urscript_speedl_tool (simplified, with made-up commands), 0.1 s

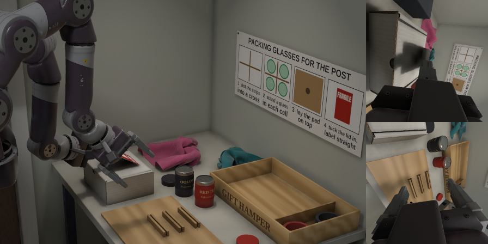R -119 675 1413, 57 75 34, 66 -66 36, 94. L -223 706 1592, 63 36 68, 33 -93 18, 0. Base. Camera 838, 0 36 93, 100 -1 0

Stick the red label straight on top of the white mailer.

right: speedl(in_tool([0.000, 0.000, 0.000, 0.00, 0.00, 0.00]), a=5)
right: rq_move(0)
left: speedl(in_tool([0.003, -0.060, 0.003, 0.00, 0.00, 0.00]), a=5)
left: rq_move(255)
set_base([0.000, 0.000, 0.00])
